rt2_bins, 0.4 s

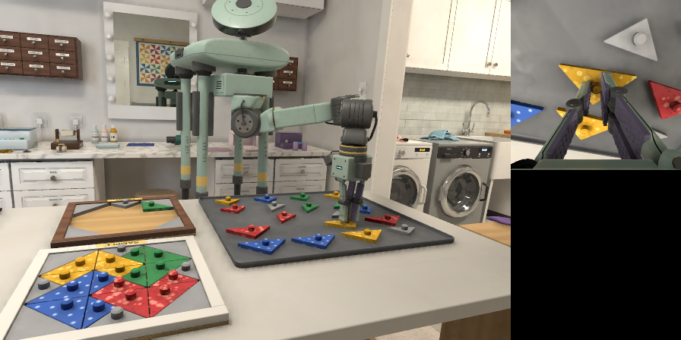R 782 -3 36, 0 0 -100, -8 100 0, 13. Base. Camera 1373 -589 293, -86 47 -19, 47 88 4

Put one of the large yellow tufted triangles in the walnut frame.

0 119 113 151 128 128 137 255 128 128 128
